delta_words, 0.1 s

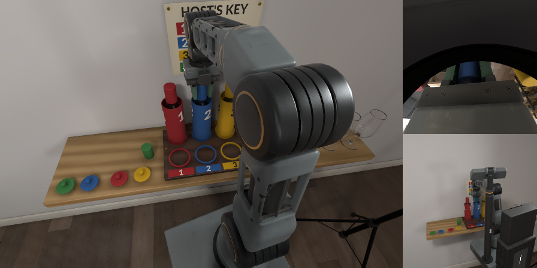R 0 373 480, 0 100 0, 97 0 24, 36. Base. Camera 592, 0 77 64, 100 0 0

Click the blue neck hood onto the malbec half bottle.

R down 1 open 10 B500500500
